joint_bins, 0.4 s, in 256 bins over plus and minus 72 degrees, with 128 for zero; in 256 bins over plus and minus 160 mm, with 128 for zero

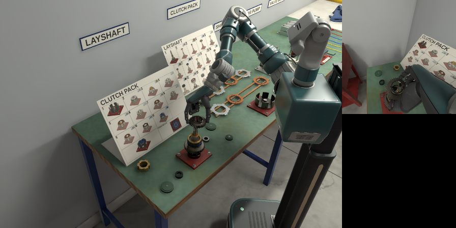R joints 128 40 -116 132 -111 44 -73, 430 49 195, -7 47 -88, 99 15 0, 43, tips 15 7 124, 15 84 126, 6 46 63, -10 43 56, -22 41 51. Torso joints 648. Base. Camera 437 936 930, 8 -78 -62, -100 -10 -1

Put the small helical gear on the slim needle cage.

121 124 125 127 114 128 136 74 128 128 128 128 128 128 128 128 128 128 128 128 128 128 128 128 128 128 128
